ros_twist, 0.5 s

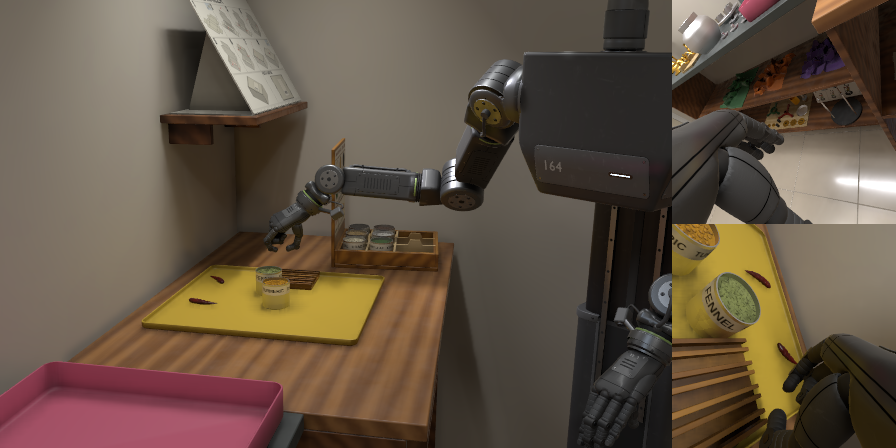R 214 -695 66, -1 -28 -96, 96 -28 7, 10, tips 14 24 90, 14 56 92, 5 37 62, -8 34 55, -18 32 49. L 267 149 4, 0 0 -100, -98 18 0, 81, tips 13 10 103, 18 -89 104, 3 -90 105, -11 -90 102, -24 -88 86. Base. Camera 1141 583 521, -63 -74 -24, -76 65 0

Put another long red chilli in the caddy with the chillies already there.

right_twist: {linear: {x: 0.180, y: -0.101, z: -0.007}, angular: {x: -0.08, y: 0.09, z: 0.00}}
right_gripper: {position: 0.010}
right_thumb: {thumb_x: 0.000, thumb_y: 0.000, thumb_z: 0.000}
right_index: {index_x: 0.000, index_y: 0.000, index_z: 0.000}
right_middle: {middle_x: 0.000, middle_y: 0.000, middle_z: 0.000}
right_ring: {ring_x: 0.000, ring_y: 0.000, ring_z: 0.000}
right_little: {little_x: 0.000, little_y: 0.000, little_z: 0.000}
left_twist: {linear: {x: 0.001, y: -0.001, z: 0.000}, angular: {x: 0.00, y: 0.00, z: 0.00}}
left_gripper: {position: 0.081}
left_thumb: {thumb_x: 0.000, thumb_y: 0.000, thumb_z: 0.000}
left_index: {index_x: 0.000, index_y: 0.000, index_z: 0.000}
left_middle: {middle_x: 0.000, middle_y: 0.000, middle_z: 0.000}
left_ring: {ring_x: 0.000, ring_y: 0.000, ring_z: 0.000}
left_little: {little_x: 0.000, little_y: 0.000, little_z: 0.000}
cmd_vel: {linear: {x: 0.000, y: 0.000}, angular: {z: 0.000}}
